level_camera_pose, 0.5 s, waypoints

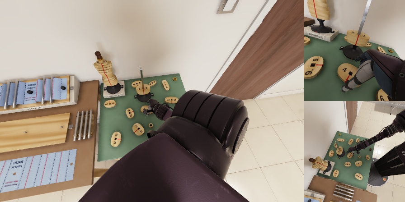R -29 696 340, -42 91 1, 4 0 100, 53, tips 12 -6 105, 12 83 106, 5 36 62, -9 34 55, -19 34 49. Base. Head -49 61. Camera 730, 0 87 49, 100 0 0
R493674335458591501504500600053t500500500i500500500m500500500r500500500l500500500 B500500500 E500500

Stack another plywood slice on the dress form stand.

R493679335458591501504500600043t500507500i500497500m500501500l501499501 E501500
